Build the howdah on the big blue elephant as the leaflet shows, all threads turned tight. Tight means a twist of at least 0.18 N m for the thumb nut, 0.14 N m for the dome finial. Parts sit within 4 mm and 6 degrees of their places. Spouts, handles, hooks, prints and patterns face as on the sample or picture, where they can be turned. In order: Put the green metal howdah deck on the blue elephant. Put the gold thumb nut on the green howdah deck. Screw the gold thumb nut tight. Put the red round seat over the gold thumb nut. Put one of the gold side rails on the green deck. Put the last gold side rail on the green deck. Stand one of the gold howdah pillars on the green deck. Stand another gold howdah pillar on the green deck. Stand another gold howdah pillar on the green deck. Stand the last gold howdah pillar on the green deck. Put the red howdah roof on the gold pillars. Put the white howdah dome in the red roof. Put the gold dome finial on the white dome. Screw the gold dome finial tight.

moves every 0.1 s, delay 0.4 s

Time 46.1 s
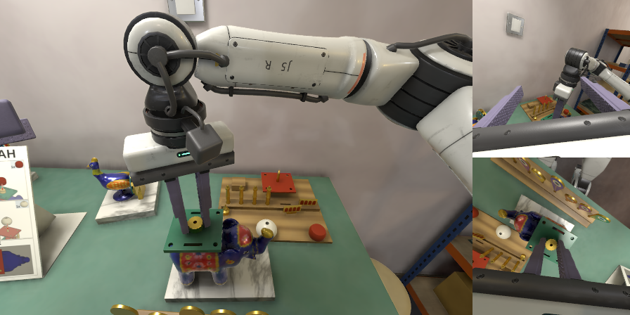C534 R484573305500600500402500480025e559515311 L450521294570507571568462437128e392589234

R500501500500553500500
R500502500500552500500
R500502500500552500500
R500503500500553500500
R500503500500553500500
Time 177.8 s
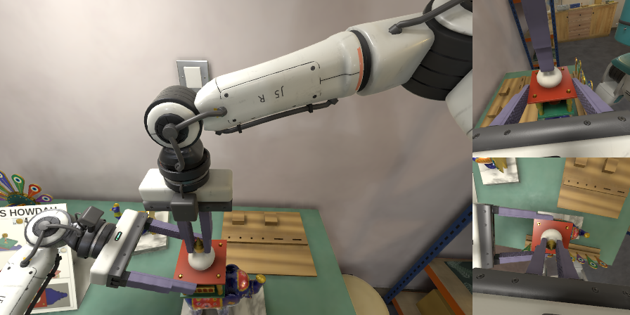C534 R484591305500600500598500481021e557503306 L483604305591541501501500400092e409603235

R500504500500531500500
R500504500500511500500
hold
hold
R500503500500499500512
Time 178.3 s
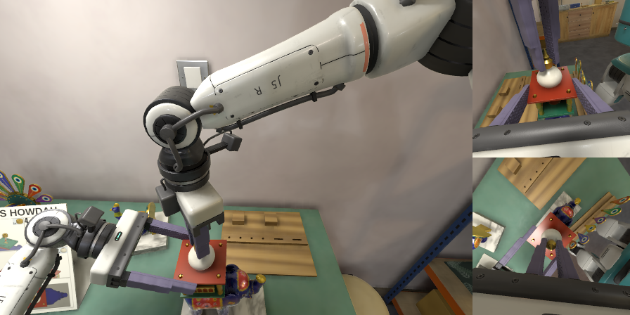C534 R484591305500600500548500412021e555497301 L483604305591541501501500400092e409603235

R500502500
R500501500
R500500500500498500500
R500500500500488500500
R499500500500476500500
R500500500500463500500
R500500500500452500500
R500500500500447500500
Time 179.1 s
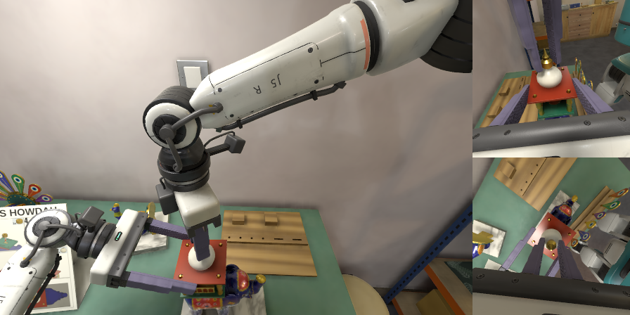C534 R484591305500600500549500413033e555497302 L483604305591541501501500400092e409603235

R500500500500446500500e504512507
R500500500500446500500
R500500500500446500500
R500500500500446500500
R500501500500446500500
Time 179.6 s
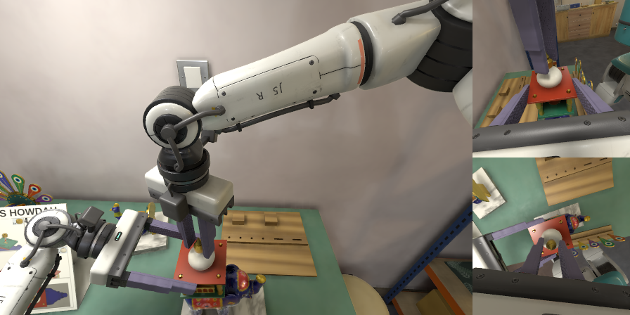C534 R484591305500600500597500475033e557504306 L483604305591541501501500400092e409603235

R500501500500446500500
R500500500500446500500e502509504
R500500500500446500500
R500500500500446500500
R501500499500446500500
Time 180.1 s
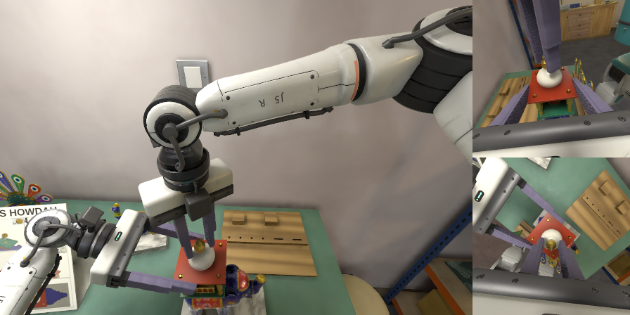C534 R484591305500600500572500569033e558512310 L483604305591541501501500400092e409603235

R500500500500446500500
R500501500500446500500e499507502
R500500500500446500500
R500500500500446500500
R500500500500446500500
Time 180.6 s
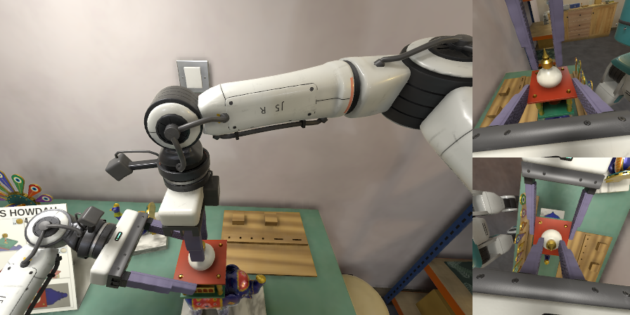C534 R484591305500600500479500598033e559518312 L483604305591541501501500400092e409603235

R500500500500446500500
R500500500500446500500
R500501500500446499500e498505501
R500500500500446500500
R500500500500446500500
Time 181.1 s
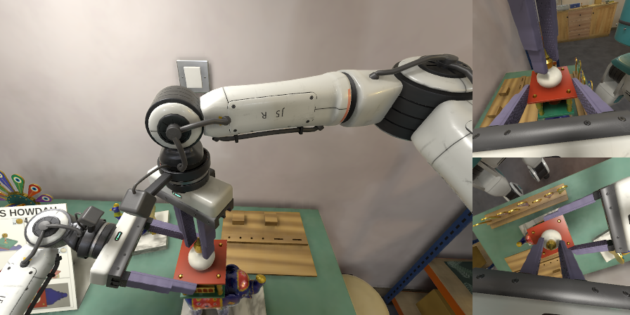C534 R484591305500600500406500534033e559522313 L483604305591541501501500400092e409603235

R500500500500446500500
R500500500500446500500
R500500500500449500500
R500500500500468500500
hold
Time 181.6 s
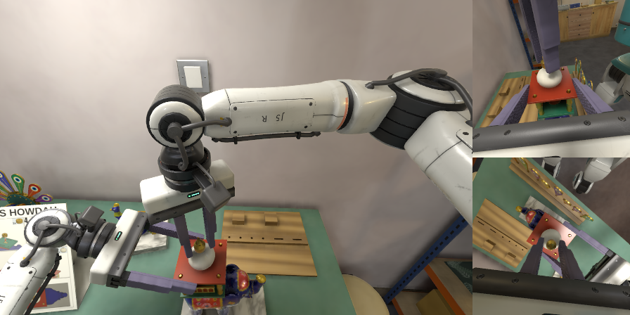C534 R484591305500600500422500438033e559526314 L483604305591541501501500400092e409603235

hold
R500500500501500500500
hold
R500500500500500500500
R500500500500500500467
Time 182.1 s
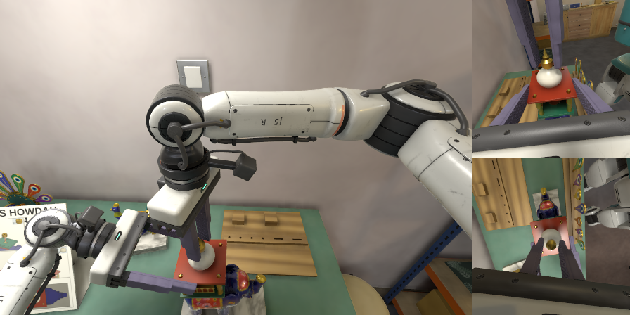C534 R484591305500600500469500405033e559528314 L483604305591541501501500400092e409603235

hold
hold
hold
hold
hold
hold
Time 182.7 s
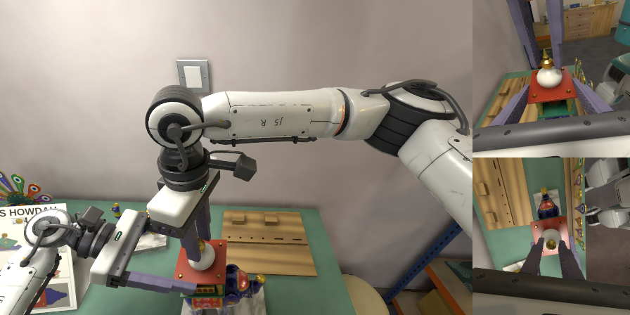C534 R484591305500600500470500405033e559528314 L483604305591541501501500400092e409603235

hold
R500500500500502500500e500495499
R500500500500511500500
R500500500500523500500
R500500500499538500500
R500500500499548500500
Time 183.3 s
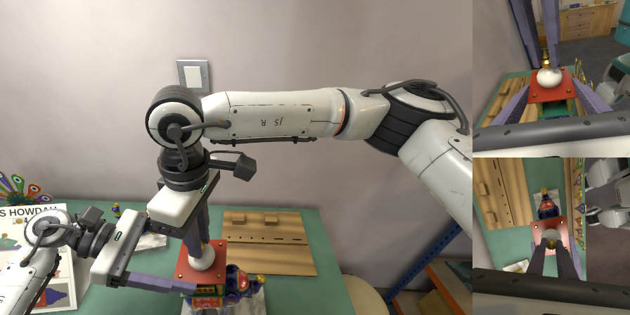C534 R484591305500600500469500405021e559527314 L483604305591541501501500400092e409603235

R500500500500553500500
R500501500500554500500
R500501500500554500500
R500501500500554500500e500490498
R500502500500554500500
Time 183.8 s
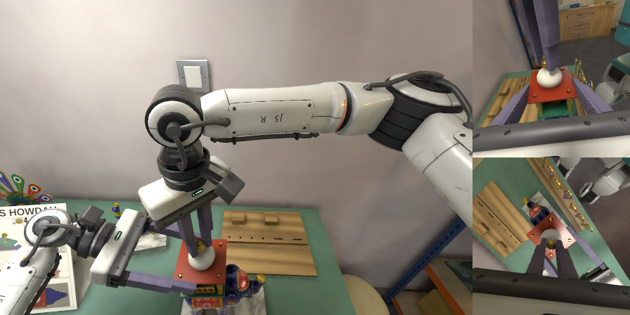C534 R484591305500600500414500450021e559525314 L483604305591541501501500400092e409603235

R500502500500554500500
R500502500500554500500
R500503500500554500500
R500503500500554500500e499490497
R500504500500554500500
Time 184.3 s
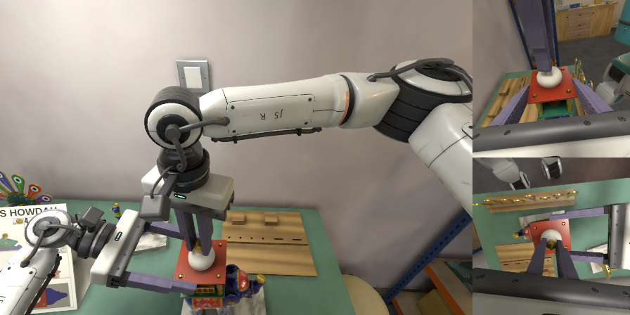C534 R484591305500600500412500547021e559521313 L483604305591541501501500400092e409603235

R500504500500554500500
R500504500500554500500
R500504500500554500500
R500504500500554500500
R500504500500554500500e498488495
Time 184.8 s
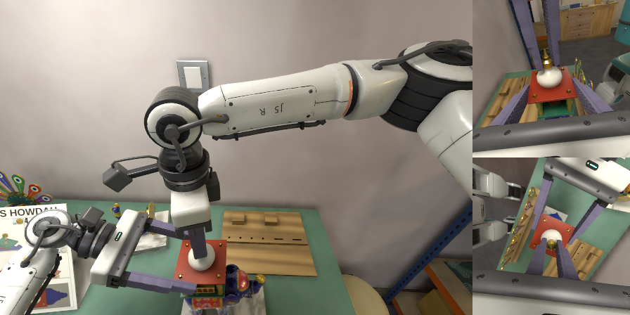C534 R484591305500600500493500600021e559516311 L483604305591541501501500400092e409603235

R500504500500554500500
R500504500500554500500
R500504500500554500500
R500504500500554500500
R500504500500554500500
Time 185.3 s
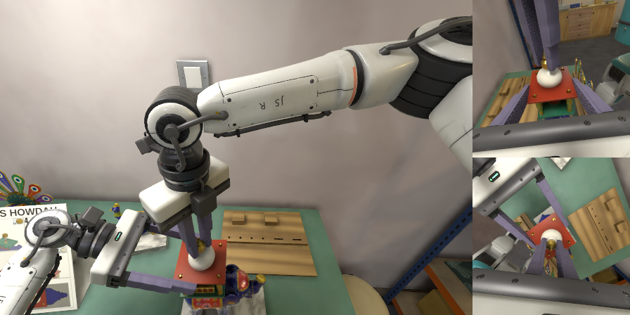C534 R484591305500600500581500558021e558510309 L483604305591541501501500400092e409603235

R500504500500554500500e495486493
R500504500500554500500e494485492
R500504500500554500500e494486491
R500504500500550500500
R500504500500531500500
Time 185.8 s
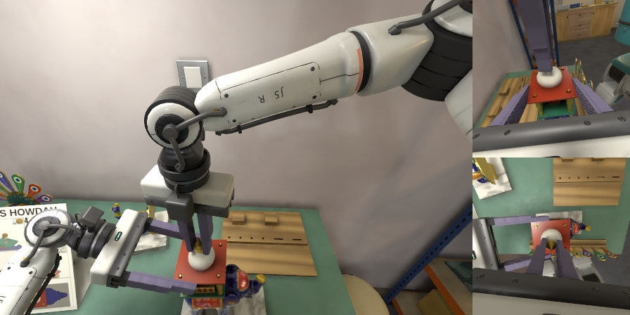C534 R484592305500600500592500462021e557504306 L483604305591541501501500400092e409603235

R500504500500511500500
hold
hold
R500503500500499500512
R500502500
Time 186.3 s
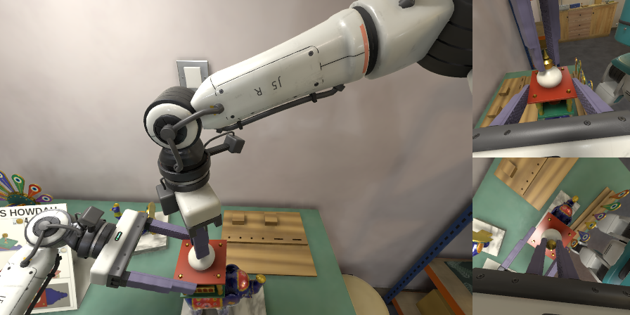C534 R484592305500600500547500412021e555498302 L483604305591541501501500400092e409603235

R500501500
R500501500500497500500
R500500500500488500500
R500499500500477500500
R500500500500462500500
R500501500500451500500
R500500500500447500500
